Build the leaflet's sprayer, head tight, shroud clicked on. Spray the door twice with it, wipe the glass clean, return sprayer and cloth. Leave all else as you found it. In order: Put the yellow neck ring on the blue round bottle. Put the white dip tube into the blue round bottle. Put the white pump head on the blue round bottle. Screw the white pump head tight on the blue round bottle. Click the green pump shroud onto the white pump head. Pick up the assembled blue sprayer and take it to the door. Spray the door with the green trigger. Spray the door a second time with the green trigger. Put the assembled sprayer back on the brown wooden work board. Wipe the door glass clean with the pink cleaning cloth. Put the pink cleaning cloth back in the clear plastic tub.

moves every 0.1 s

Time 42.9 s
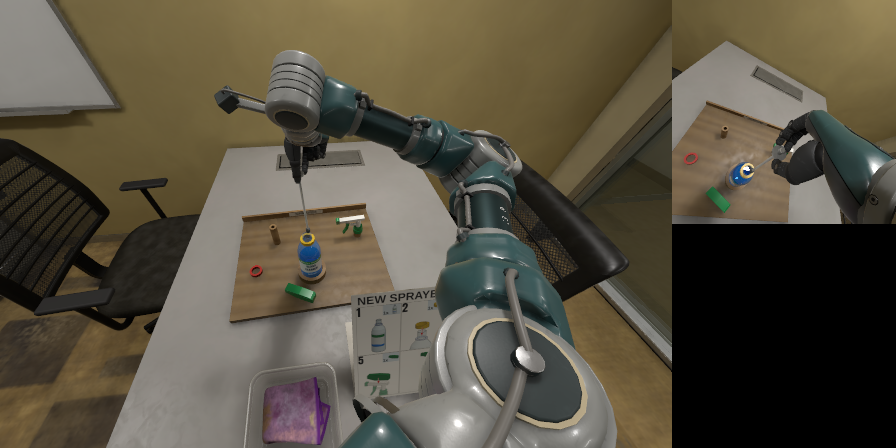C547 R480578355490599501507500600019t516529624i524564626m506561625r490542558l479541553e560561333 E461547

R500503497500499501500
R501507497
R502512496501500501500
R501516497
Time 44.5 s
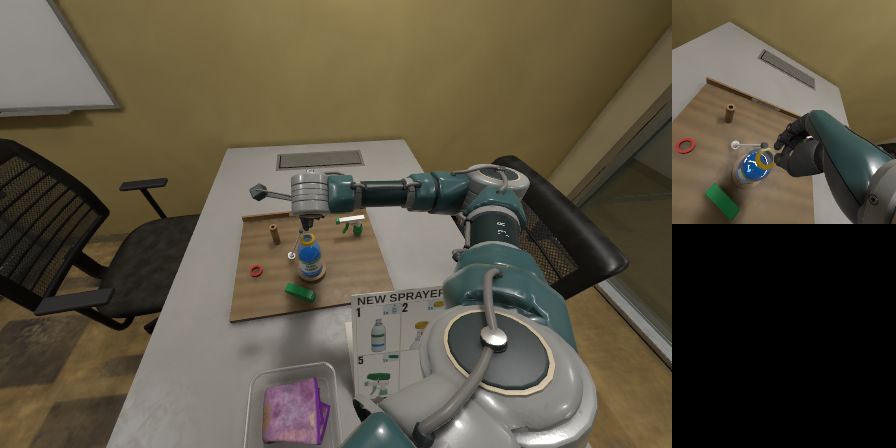C547 R480620355488599501507499600000t515540625i524555625m506551625r490540566l479539559e568573328 E461547

hold
Rt500505498i499498499m500497499r500500499
Rt500508497i499497499m500496498r500500497l500500497
Ri499498499
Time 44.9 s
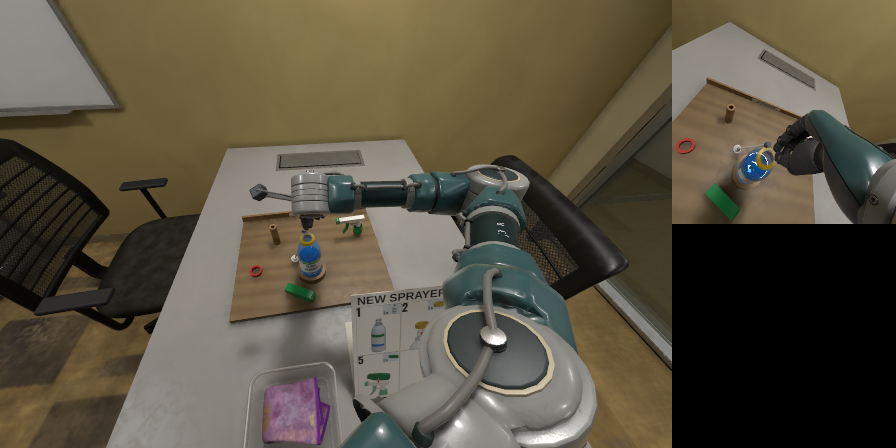C547 R480619355488599501507499600000t515542624i524552625m506550625r490540566l479539559e568573328 E461547

Rt500504499i500499500m500498499r500500497
Rr500500497l501501498
Rl500501498
Rr500501498
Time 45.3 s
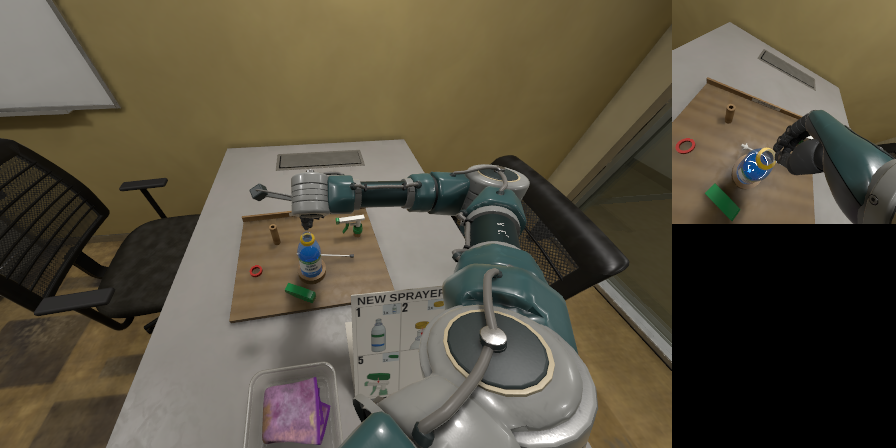C547 R480619355488599501507499600000t515542624i524552625m506550625r490540561l479540555e568573328 E461547

hold
hold
hold
hold
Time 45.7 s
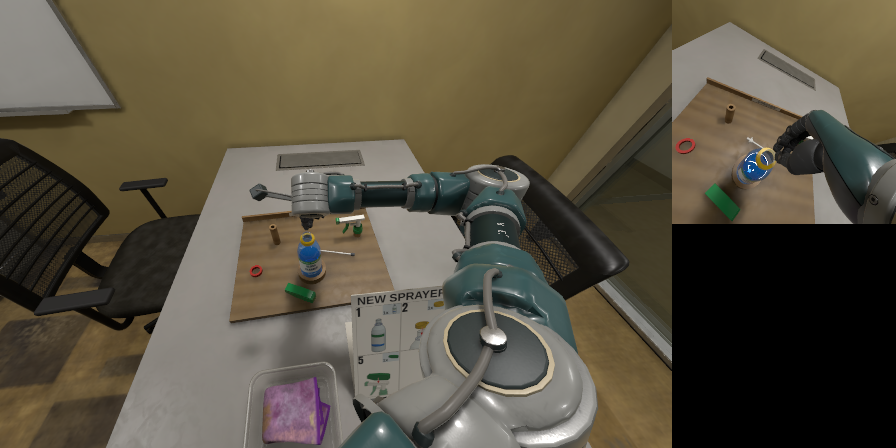C547 R480619355488599501507499600000t515542624i524552625m506550625r490541561l478540555e568573328 E461547

hold
hold
hold
hold
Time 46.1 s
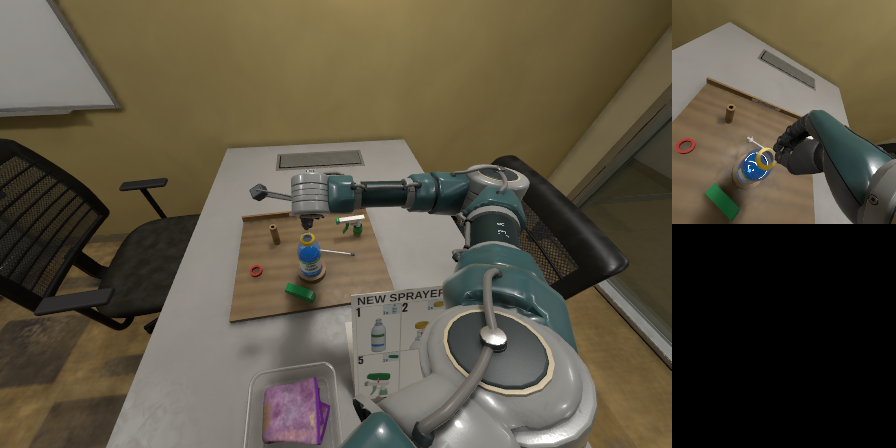C547 R480619355488599501507499600000t515542624i524552625m506550625r490541561l478540555e568573328 E461547

R499495505498500499500
R497492514495501497500t500501499i500501499m500501499r500500501l501500501
R494497530490502495500t500494500i500506500m500508500r500500502l500500502
R492508542485502494500t500489500i500510500m500512500r500499505
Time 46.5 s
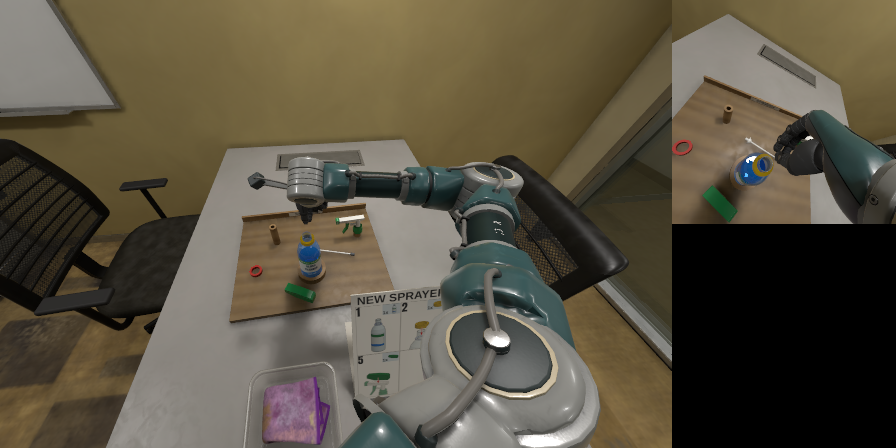C547 R479618361491599494508506599000t516542624i524554625m506552625r490541561l479540556e564572330 E461547

R493525545482502495500t499489501i500510501m500511501
R494539540483502497500m500507500l500500502
R496551532485501498500
R497554527487501500500
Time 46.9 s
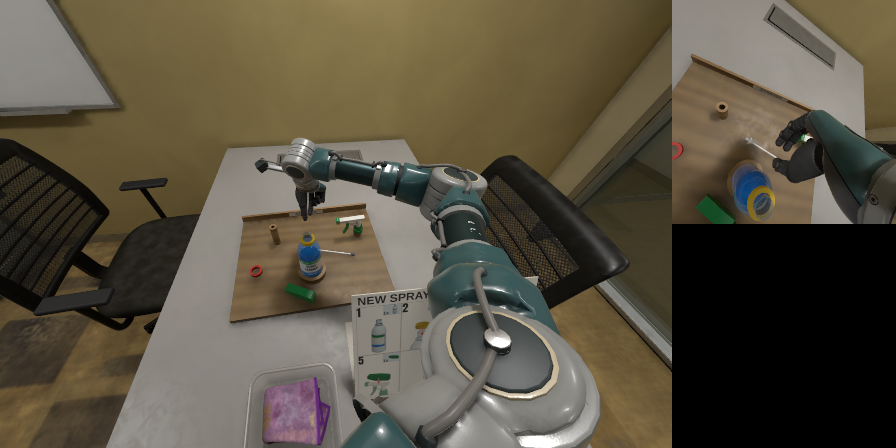C547 R477632376496595470511530595017t515531625i524563626m506563625r490540566l478540558e553577333 E461547

R497553519490500500500t500499500e475516502
R498550511494500500500l501499501
R499545503498500500500
R500541497
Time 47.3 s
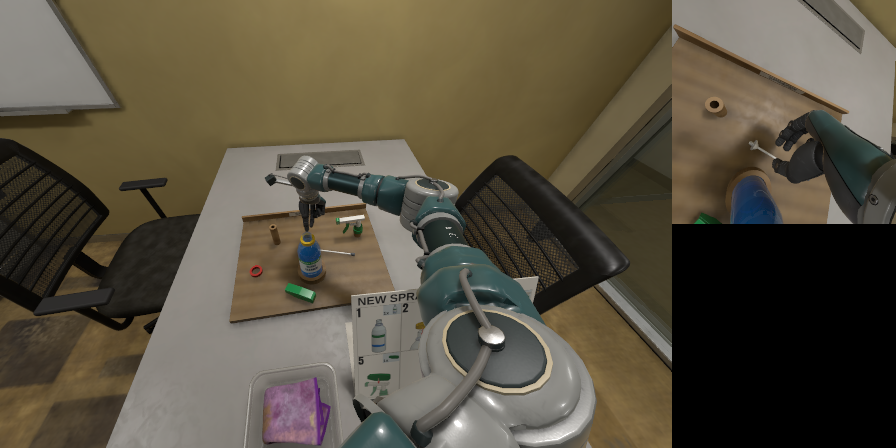C547 R476652382496591459511541591018t515530625i524564626m506564625r490540566l479539559e544584333 E461547

R500536495
R500531496
R499521497
R500511498
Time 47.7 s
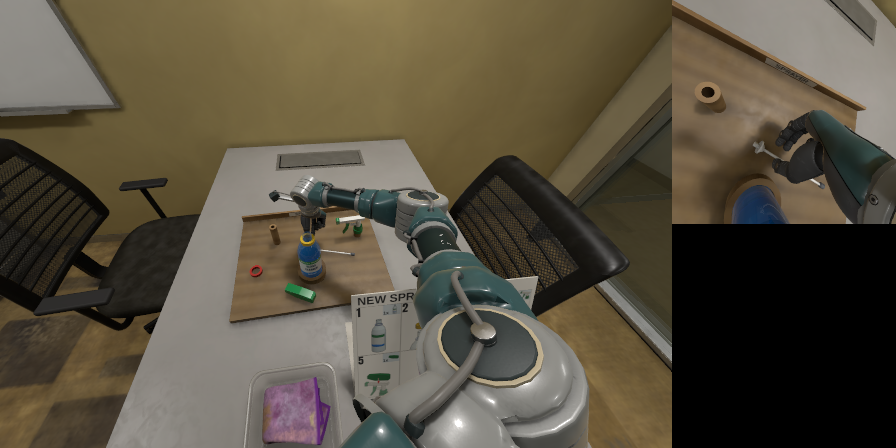C547 R476664381496591460511540591018t515530625i524564626m506564625r490540566l479539559e542589331 E461547

R500504498
hold
hold
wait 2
R500502498
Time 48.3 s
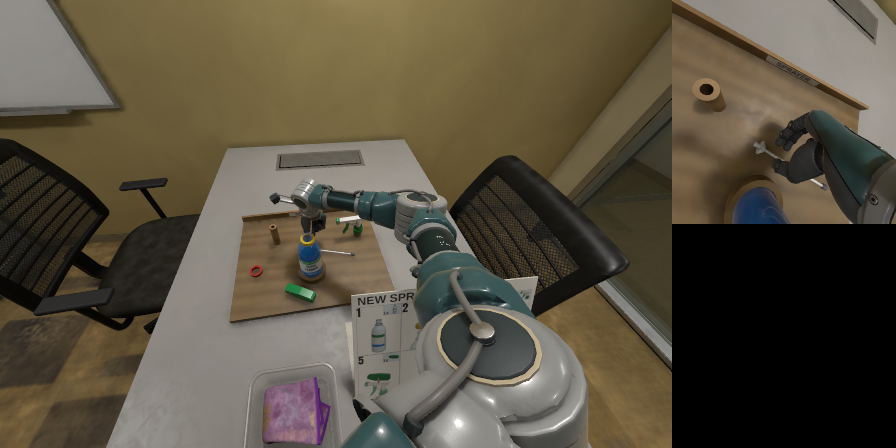C547 R476666381496592460511540591018t515530625i524564626m506564625r490540566l479539559e542590331 E461547

R500506498
R500512497499501500500
R501514497
R501514495
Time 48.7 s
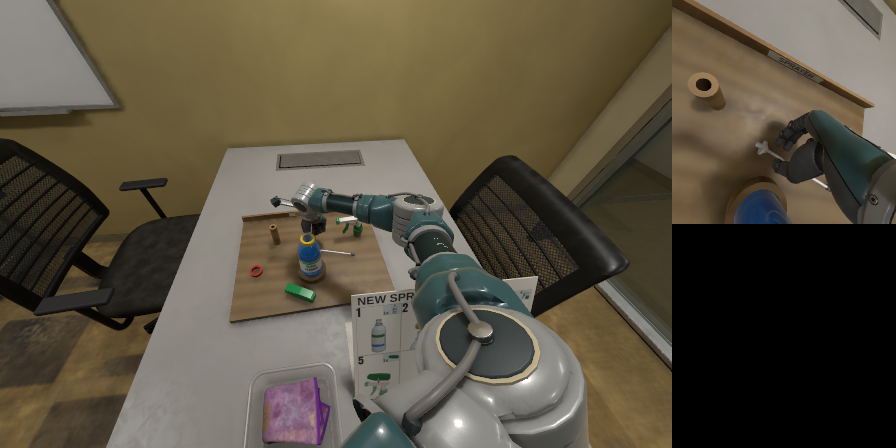C547 R476671380496591459512541590018t515530625i524564626m506564625r490540566l479539559e541592330 E461547

R501511495
R499508495
R499506496
R499504496
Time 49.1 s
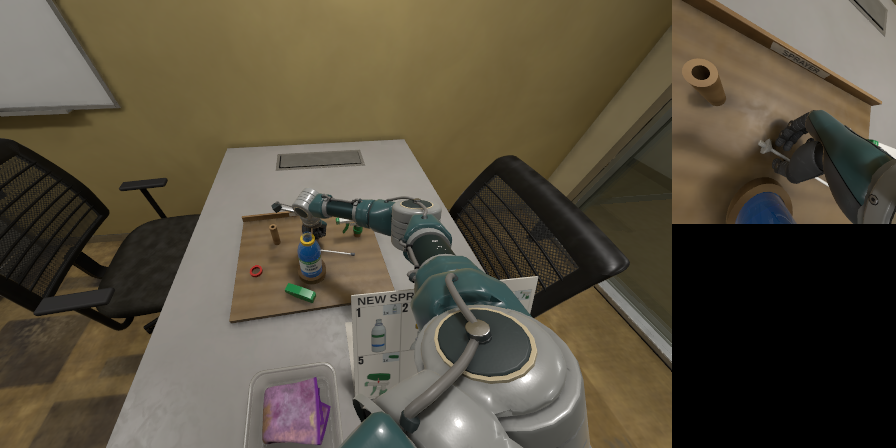C547 R476674379496591459512541590018t515530625i524564626m506564625r490540566l479539559e540594330 E461547

R500502497
hold
hold
hold
Rt500506500i500494500m500495501
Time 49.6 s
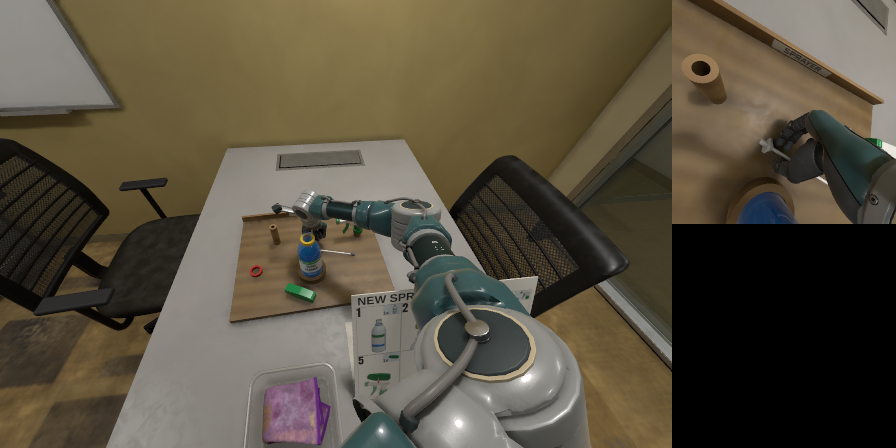C547 R476675378496591459512541590018t515530625i524564626m506564625r490540566l479539559e540594329 E461547

R500500498
Rt500506500i500493500m500495500
Rt500506499i500493499m500494499
Rt500505500i500493500m500494500
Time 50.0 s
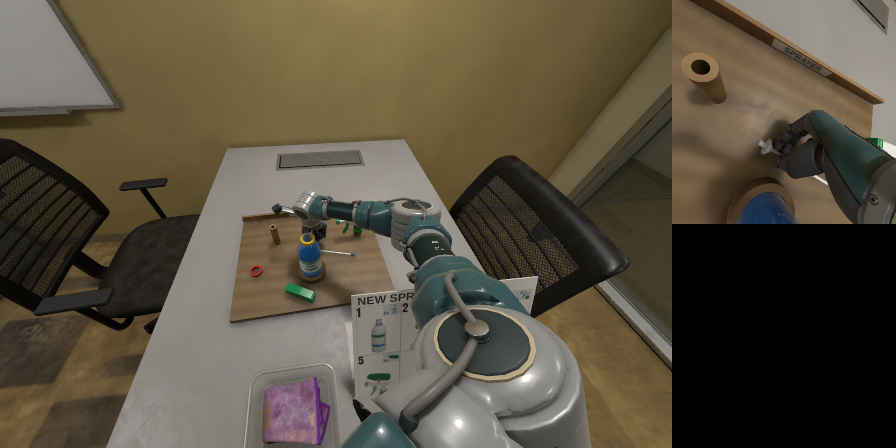C547 R476676378496591459512541590003t515538624i524555626m506557625r490540566l479539559e540594329 E461547

Rt500505500i500494500m500495500
Rt500499500i500499500m500495500
Rt501506497i499497498m500498498
Rt501508497i499497498r500501498l500500498
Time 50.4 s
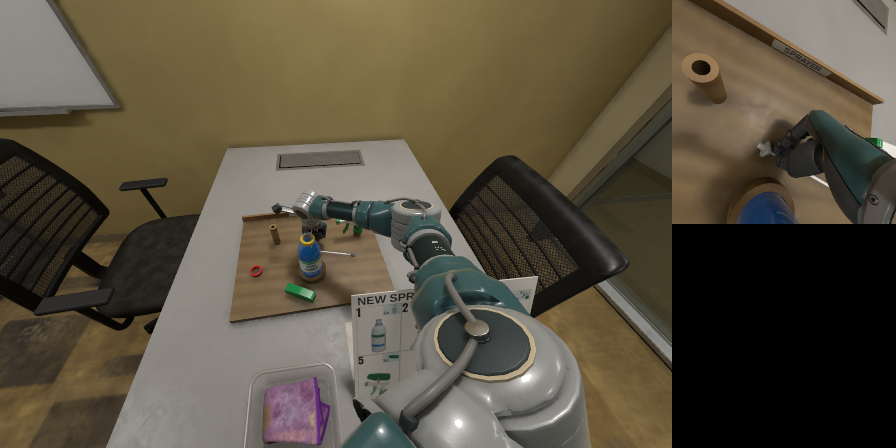C547 R476675378496591459512541590000t515538625i523550626m506552625r490540566l479539559e540594329 E461547

Rt501512497i500497499m500497498r500500497
Rl500500497
R500501498r500501498
R500502498t501508498i499497499r500501498
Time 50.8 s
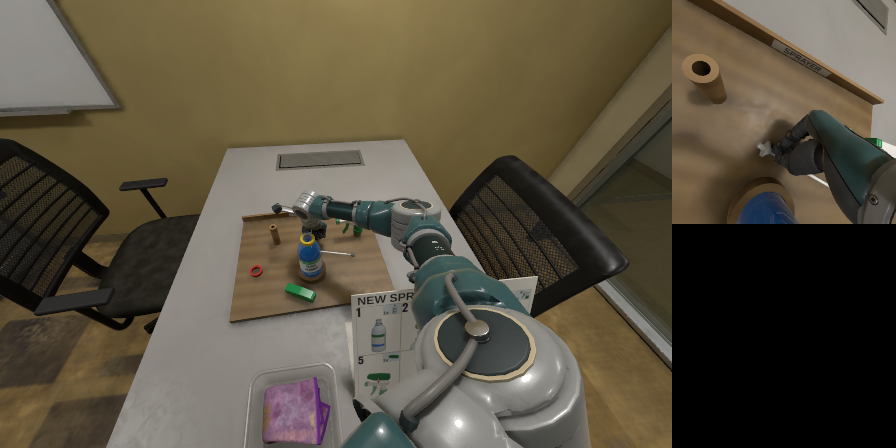C547 R476675379496591459512541590000t515541624i524549625m507551624r490540562l479539556e540594330 E461547

R500503498l500501499
hold
R500503497
hold
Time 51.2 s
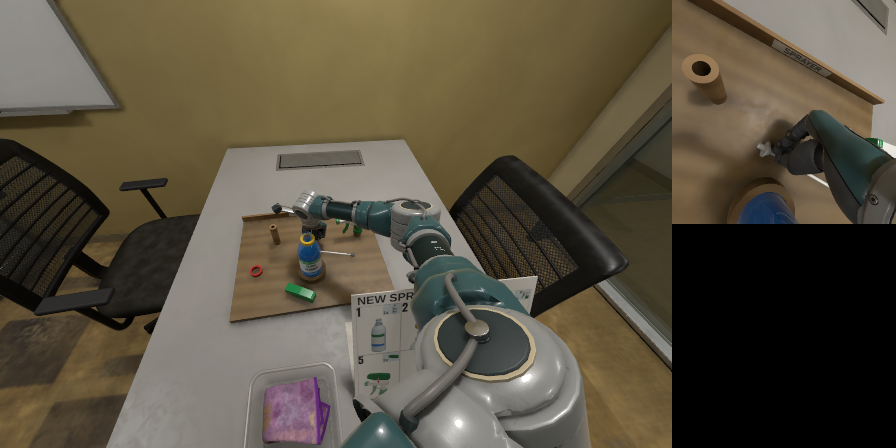C547 R476675379496591459512541590000t515541625i524549625m507551624r490541561l478540555e540594330 E461547

hold
hold
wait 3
R500499498t501507498i499498499
R499496498t501501499i500505501m500504501r500500502l500500502
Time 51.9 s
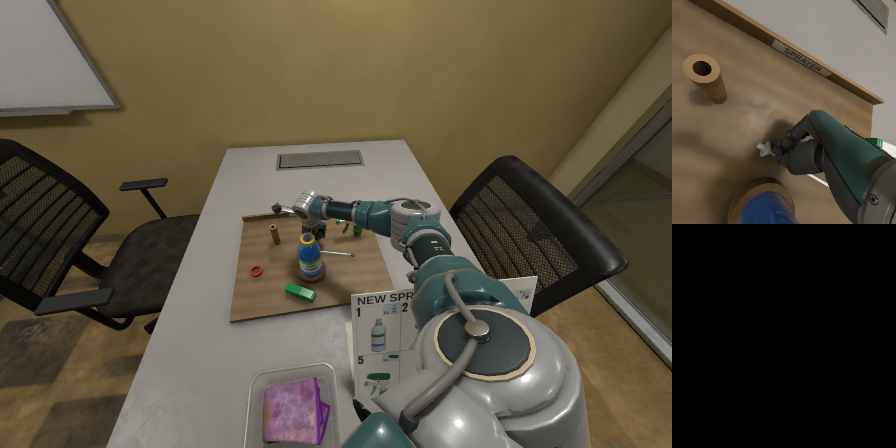C547 R476675379496591459512541590000t515541625i524549625m507551624r490541561l478540555e540594330 E461547

R499495499t501494500i501510501m500509501r500499503l501498503
R500495499t501491500i501513501m500511501
R500495498500499500500i501512500r500500502l501499503
R500497496500498499500t500495500i500506499r500500502
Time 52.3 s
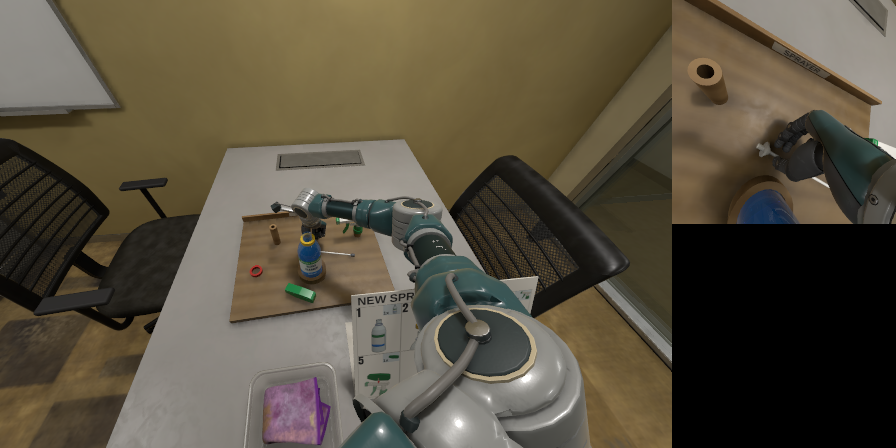C547 R476674378496591459511541590014t515533625i524561626m507562625r490540565l479539559e541593330 E461547

R499499495
R500500495
R500502495
R500503496
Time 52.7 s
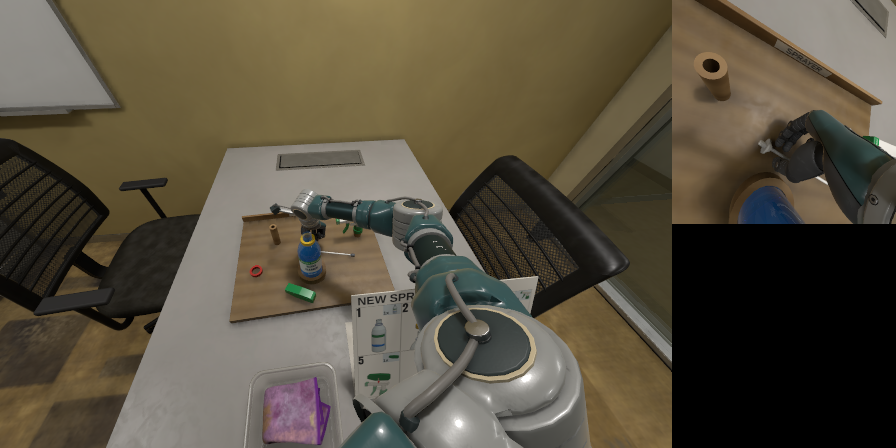C547 R476674377497591459511541591015t515532624i524562625m507562625r490540566l479539560e541594329 E461547

R500504497
R500504498e497499501
R500503498
R499501498
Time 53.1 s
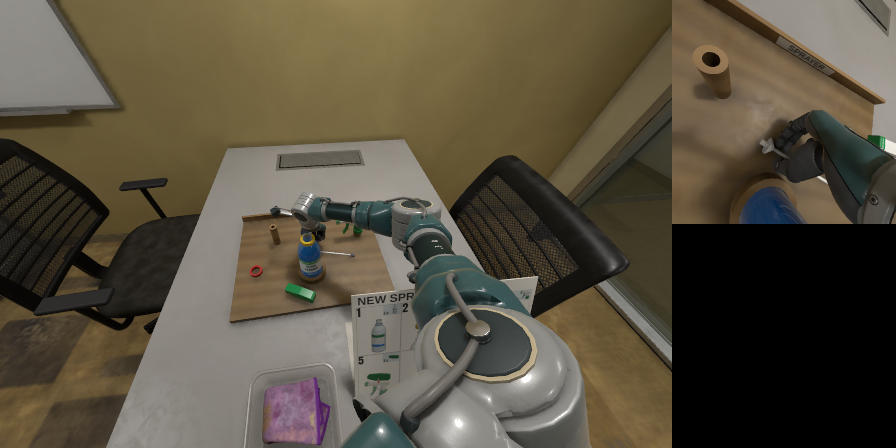C547 R476676376497591459511541591015t515532624i524562625m507562625r490540566l479539560e541593330 E461547

R500501498
hold
hold
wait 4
R501502498
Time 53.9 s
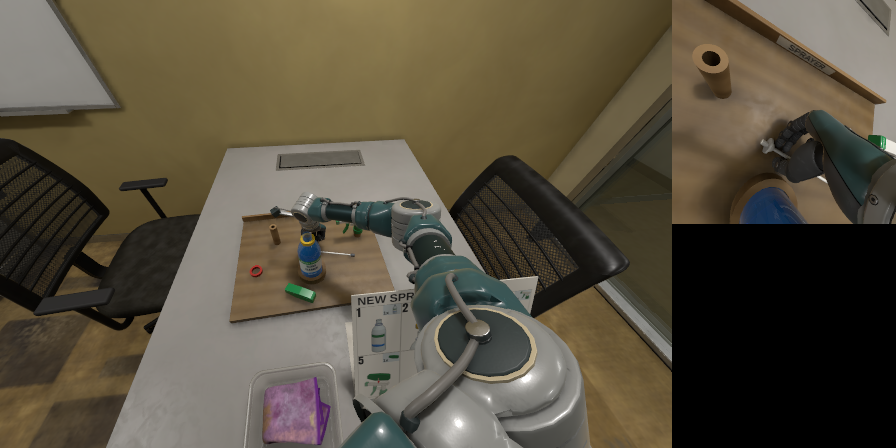C547 R476676376497591459511541591015t515532624i524561625m507562625r490540566l479539560e540594330 E461547

R501503498
hold
Ri500502501
hold
Ri500503501m499500500
hold
Rt500505500i500497501m500495500
hold
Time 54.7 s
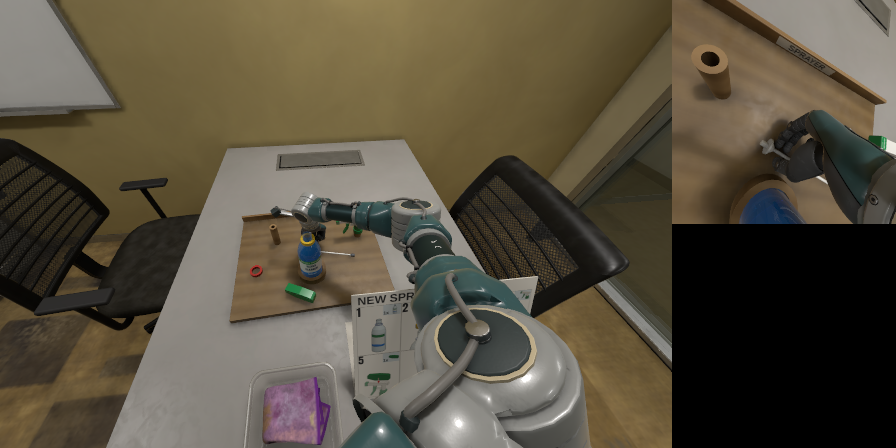C547 R476676377497591459511541591010t515534625i524559625m506559625r490540566l479539560e540594330 E461547

Rt500505500i500496500m500495500
R500502497t500505500i500494500m500495500
Rt500505500i500495500m500495500
Rt499500500i500499500m500495500
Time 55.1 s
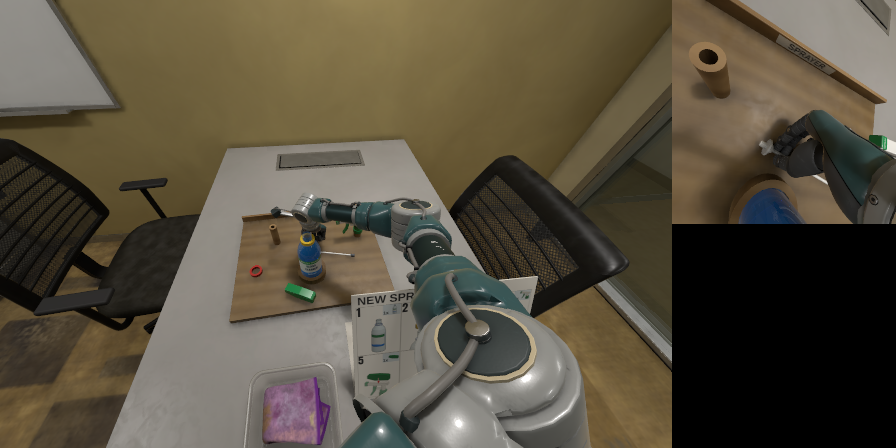C547 R476677377497591459511541591002t515536625i524553626m506554626r490540566l479539560e540594330 E461547

Rt500506498i500499499m500499499
Rt501513495i499496498m500497497r500500498l500500498
Rt502520492i499494497m499495496r500500497l500500497
Rt502519493i498493497m499493496l501500497
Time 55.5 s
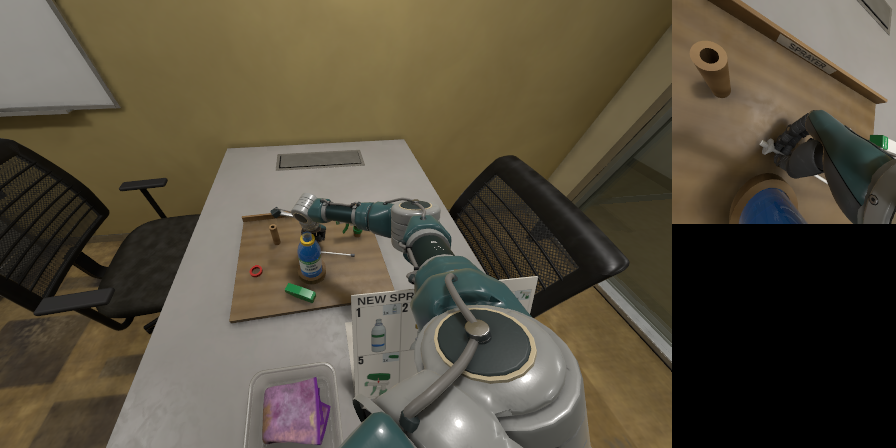C547 R476677376497591459511541591000t515539624i524553625m506554625r490540564l479539558e540594329 E461547

Ri498492497r500500497l501500497
Rt502517494r500500497
Rl500500497
Rr500500497
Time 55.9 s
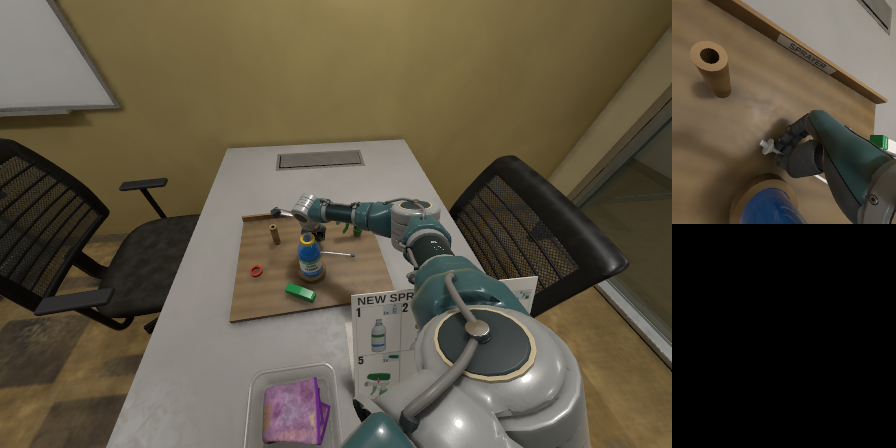C547 R476677376497591459511541591000t515539624i523553625m506554625r491540561l479539555e540594329 E461547

hold
Rr500501497l500501498
R500497498e498497500
R500490498e498491500
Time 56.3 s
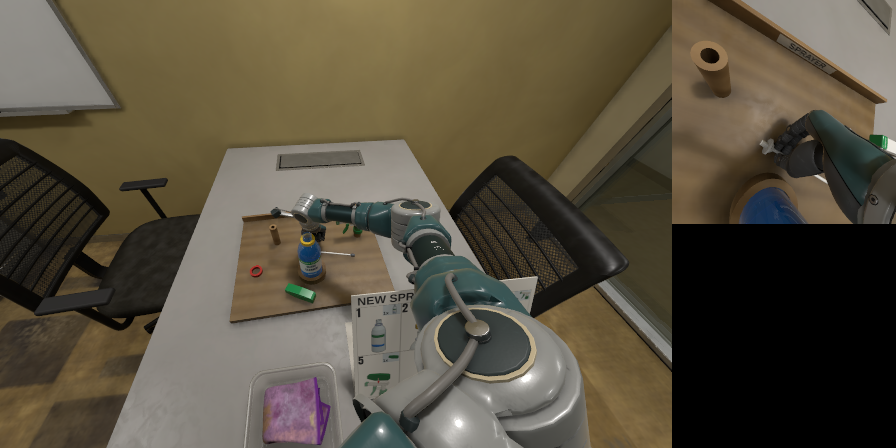C547 R476677376497591459511541590000t515539624i523554625m506554625r491541558l479540552e540595329 E461547

R500482499r499501499l500501499e498484500
R500475499e499479500
R500471499e500475501
R500471499r500501499l500501499e499475501
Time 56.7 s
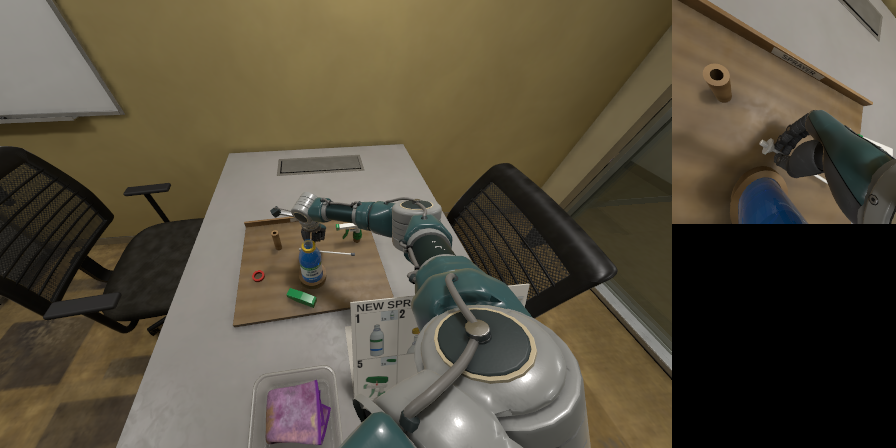C547 R476676376497591459511541591000t515539624i523554625m506554625r490541557l479541552e541595329 E461547

R500473499e499476501
R500476498e498478500
R500477498e498478500
R500476498e498478500
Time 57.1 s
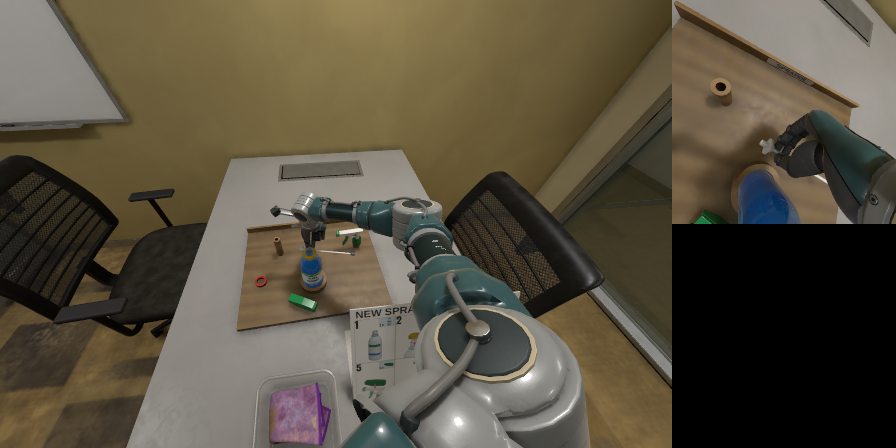C547 R476676376497591459511541591000t515539624i523554625m506554625r490542556l478542551e541595329 E461547

R500477499e498478500
R500477499e498478500
R500477498e498478500
R499475498e498477500
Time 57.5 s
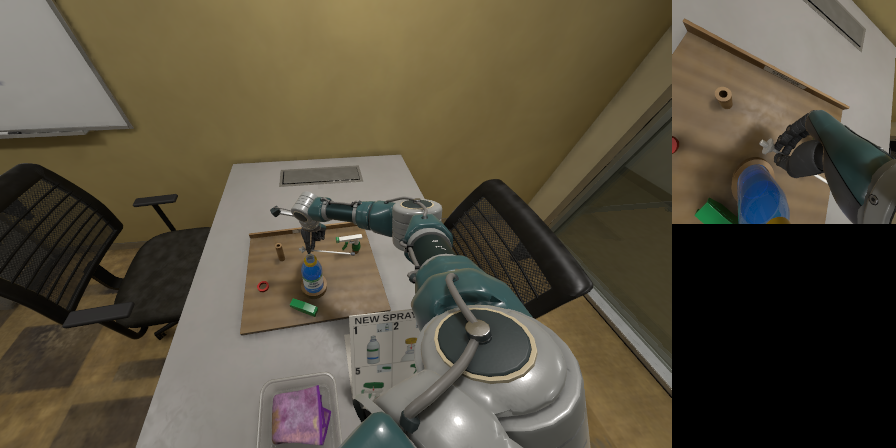C547 R476676376497591459511541591000t515539624i523554625m506554625r490542556l478542551e541595329 E461547

R500478498e497478500
R500483499e495481499
R500491498e496489499
hold
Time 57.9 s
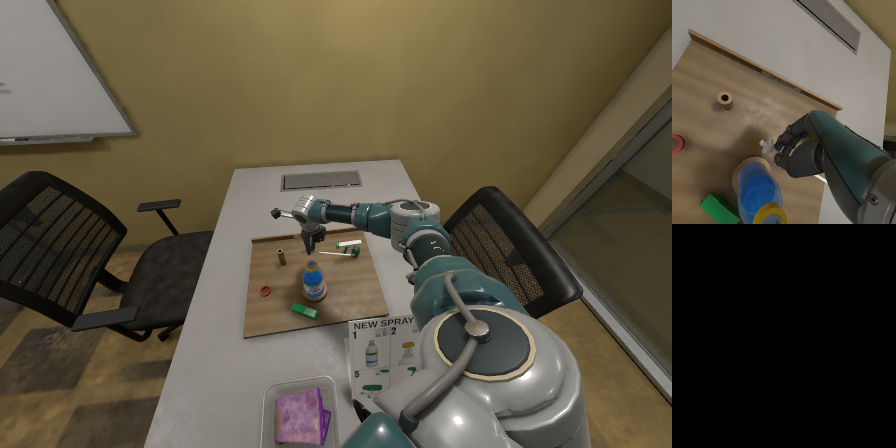C547 R476678376497591459511541591000t515539624i523554625m506554625r490542556l478542551e540594329 E461547

hold
Ri498491496m500493497r500501499
hold
hold
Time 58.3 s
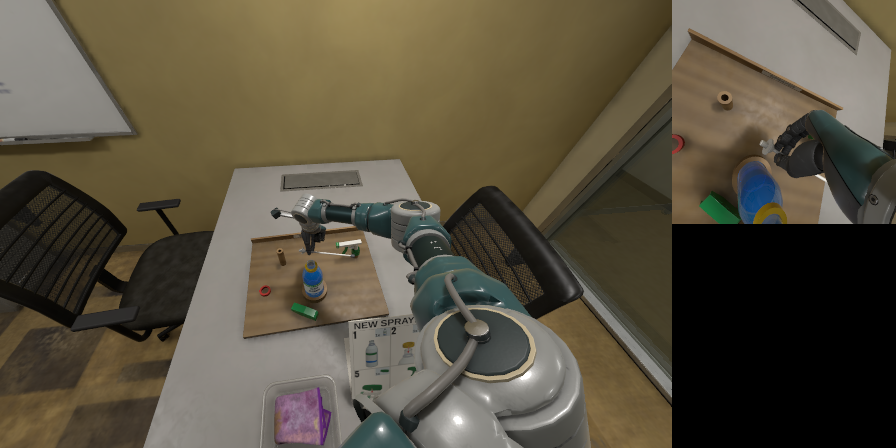C547 R476677376497591459511541591000t515539624i523553625m507555625r490543556l478542551e540594329 E461547

R501486496500500504500
R501473493501500509500
R503455490501501516500
R504445487501501521500
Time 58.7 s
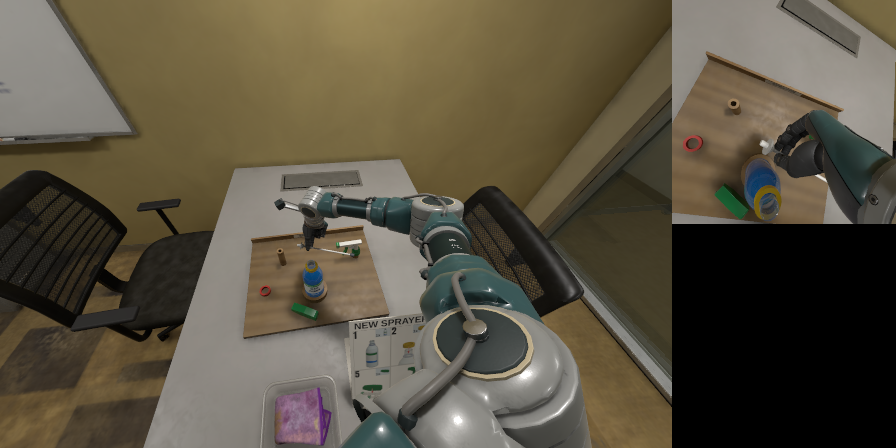C547 R476665374483590460505541591000t515539624i523553625m507555625r490543556l478542551e550591329 E461547

R505438487502502524500
R504438487502502525500
R504440489503502526500e547471486
R505442491503503525500
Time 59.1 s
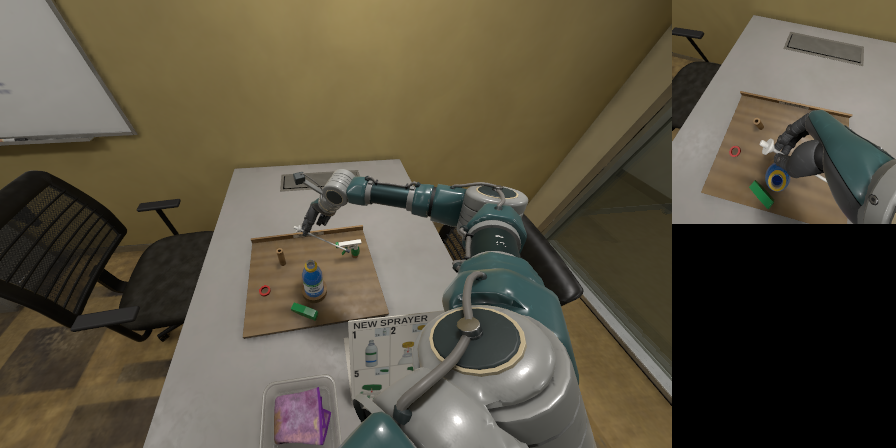C547 R476641370453581465494537593000t515539624i523553625m507555625r490543556l478542551e570580324 E461547

R506445491504503525500
R506447491504503525500
R506451491505503525500
R506455491505503525500
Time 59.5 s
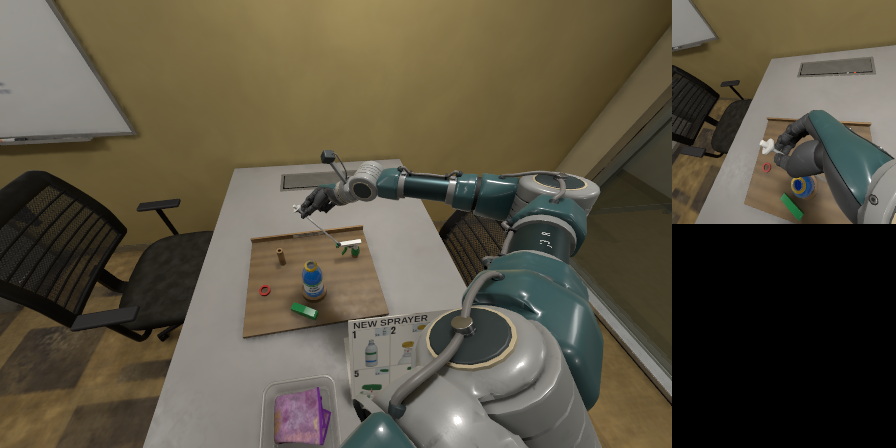C547 R477621368430565471488529595000t515539624i523553625m507555625r490543556l478542551e585568317 E461547

R505462490505503525500
R504467490504504525500
R504475488504504525500
R503484486504504525500t503517494m499492496
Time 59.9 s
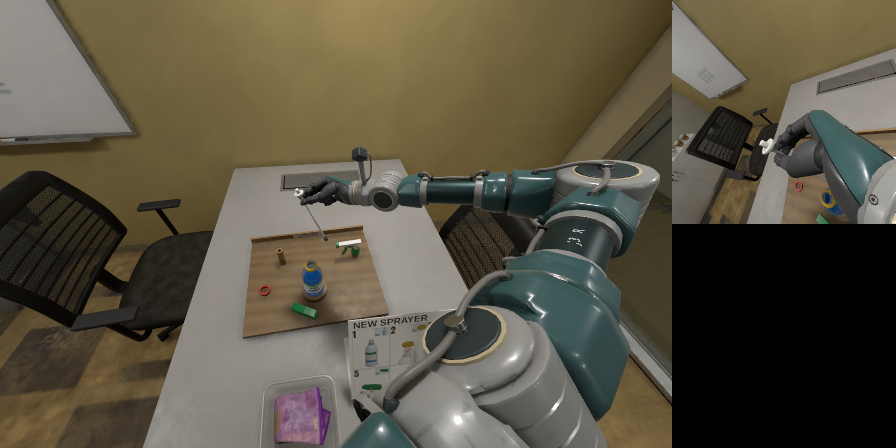C547 R479606365409535479484516597000t515539624i523553625m507555625r490543556l478542551e592559311 E461547

R503497483504503524500
R502509482504503523500
R501523480503501520500
R501533480503500515500
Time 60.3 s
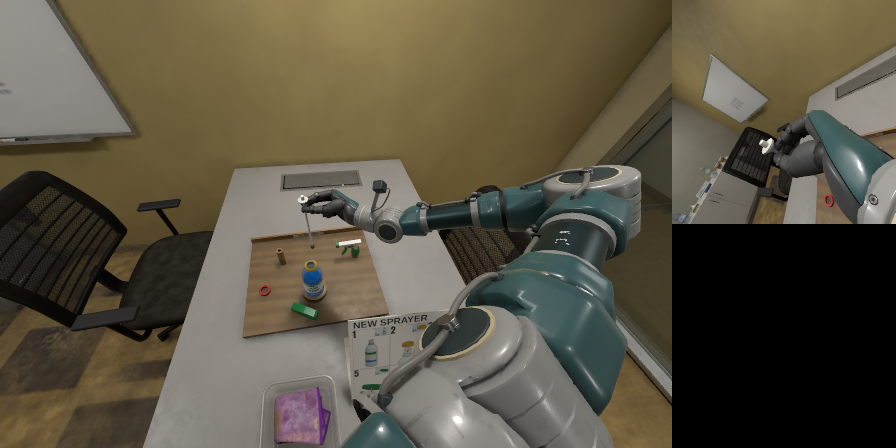C547 R480610359402508483483507598000t516539624i523553625m507554625r490543556l478542551e592562311 E461547

R500532485502499509500
R500524491
R499514496
R499508497
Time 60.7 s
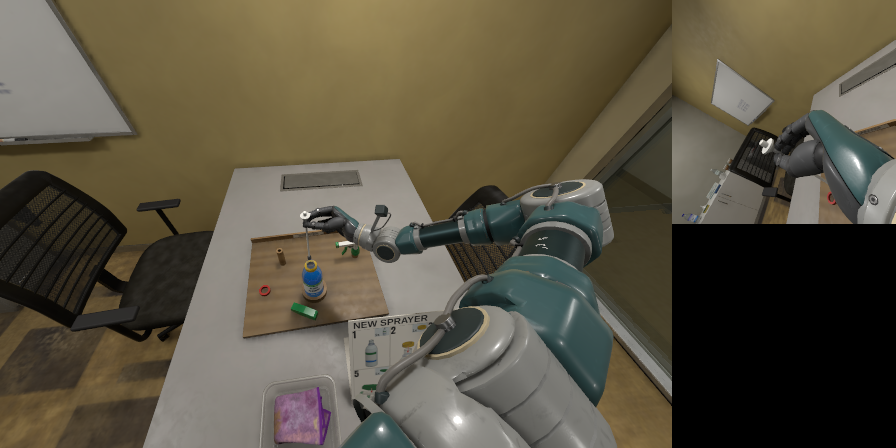C547 R480619356402503482482505598000t516539624i523553625m507554625r490543556l478542551e589569312 E461547

hold
hold
R500499499
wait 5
R499498498
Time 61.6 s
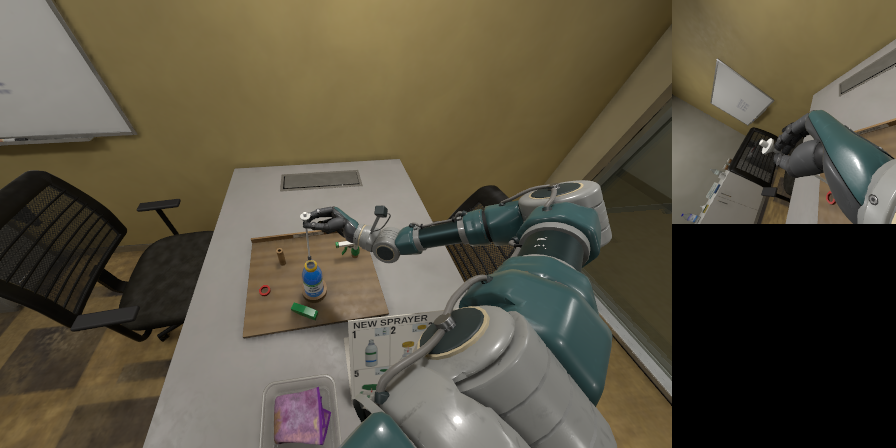C547 R480619356402503482482505598000t516539624i523553625m507554625r490543556l478542551e589570313 E461547

hold
hold
hold
R500502498
R500506498
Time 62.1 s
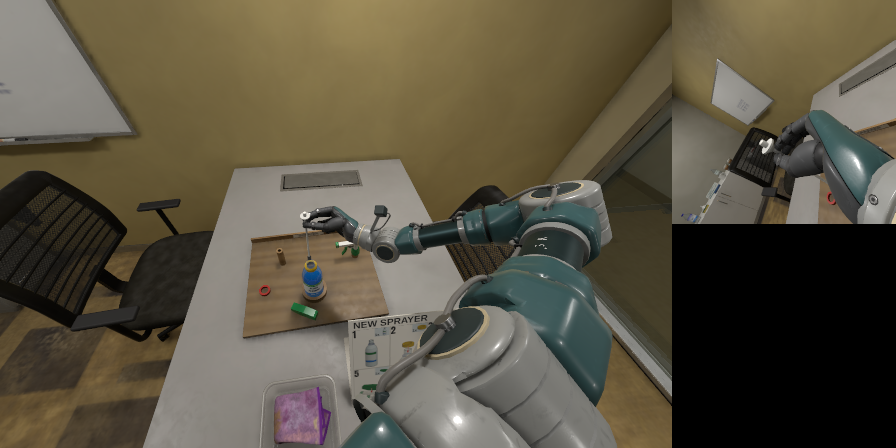C547 R480619356402503482482505598000t516539624i523553625m507554625r490543556l478542551e589570313 E461547

R500511498
R500514499
R500517499
R500517498
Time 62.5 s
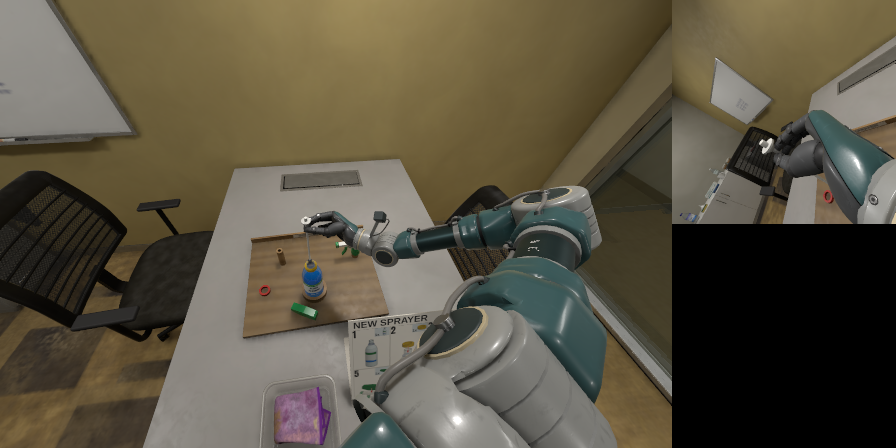C547 R480625356402503482482505598000t516539624i523553625m507554625r490543556l478542551e588574313 E461547

R500516498
R500513498
R499509498
R500505499
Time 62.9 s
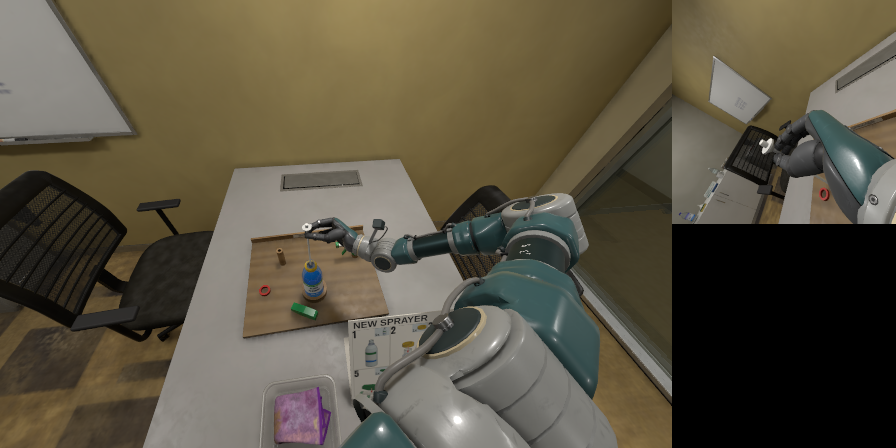C547 R480630356402503482482505598000t516539624i523553625m507554625r490543556l478542551e586578314 E461547

hold
R500500498
hold
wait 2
R499507498
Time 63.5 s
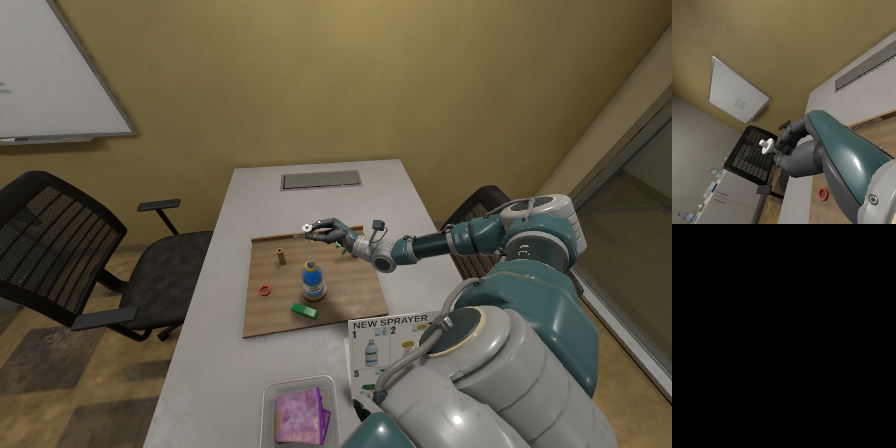C547 R480631356402503482482505598000t516539624i523553625m507554625r490543556l478542551e586578314 E461547

R499516498e493509503
R500528498
R500535499
R500542498
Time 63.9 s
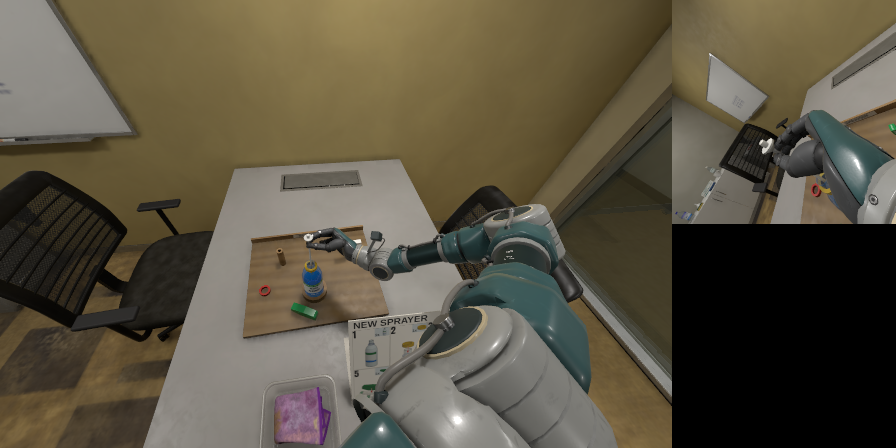C547 R481644356402503482482505598000t516539624i523553625m507554625r490543556l478542551e582584314 E461547

R499541498
R499535498
R500529498
R500522498
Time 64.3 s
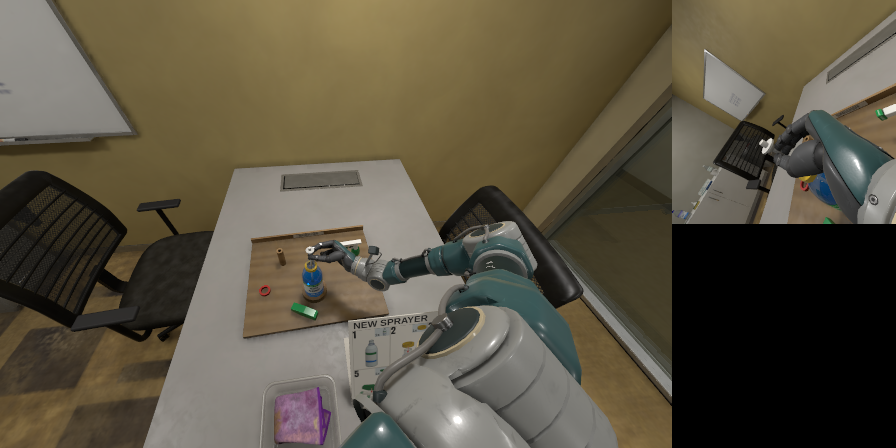C547 R481658356402503482482505598000t516539624i523553625m507554625r490543556l478542551e576595314 E461547

R500517498
R500510499
R500505499
hold
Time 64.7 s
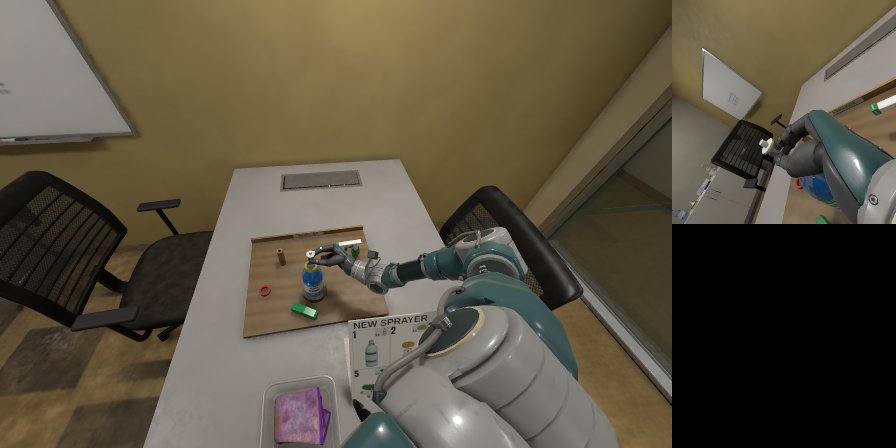C547 R481662356402503482482505598000t516539624i523553625m507554625r490543556l478542551e574599313 E461547

hold
hold
Rt502509497i499496498m499496498
Rt499500500i500499500m500499500
Rt500499500i500501500m500501500
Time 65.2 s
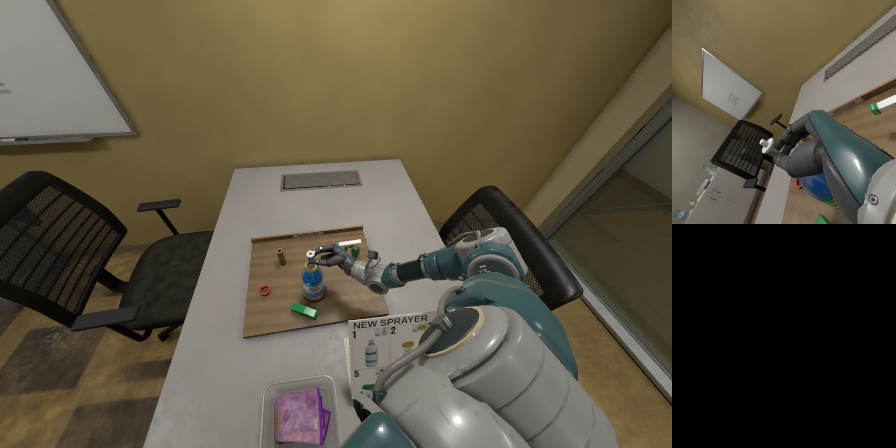C547 R481662356402503482482505598001t516538625i524554625m506554625r490543556l478542551e574599313 E461547

Rt500498500i500501500m500502500
Rt500499500i500502500m500503500
Rt500498500i500503500m500503500
Rt500493500i500509500m500508500r500499504l500499503
